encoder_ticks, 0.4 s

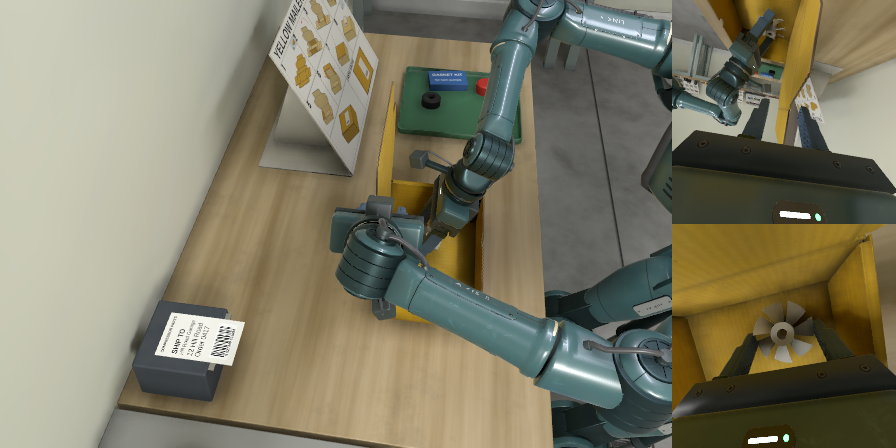R joints 102 6 -111 93 -104 69 91, 496 35 35, 41 0 -91, 0 -100 0, 78. L joints 98 50 -88 66 -31 80 107, 556 208 247, 2 -87 -49, 100 2 1, 40. Torso joints 291. Base. Camera 504 871 909, 12 -69 -72, -99 -17 0
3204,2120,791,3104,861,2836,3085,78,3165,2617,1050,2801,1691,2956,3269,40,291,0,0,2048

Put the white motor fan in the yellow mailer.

3186,2114,775,3100,836,2826,3099,89,3165,2617,1050,2801,1692,2956,3268,40,291,0,0,2048
